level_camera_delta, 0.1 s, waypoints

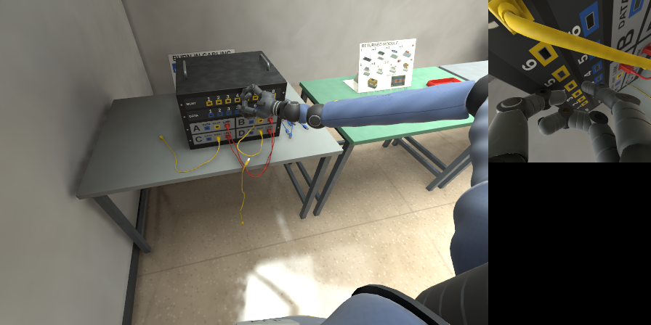R -17 487 851, -78 15 61, -29 78 -56, 0, tips 0 -17 162, 15 30 178, -15 -25 119. Base. Head -14 46. Camera 1559, 0 73 69, 100 0 0

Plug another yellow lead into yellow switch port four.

R511490479500500499500t500503500i500500500m500500500 B500500501 E500500
